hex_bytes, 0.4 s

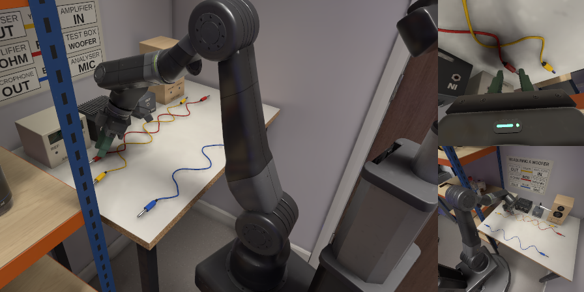R -308 536 733, -43 88 -21, 44 0 -90, 34. Camera 573, 4 56 83, 100 -7 0

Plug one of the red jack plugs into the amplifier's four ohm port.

7FE7D88ED6EC81460AB0D
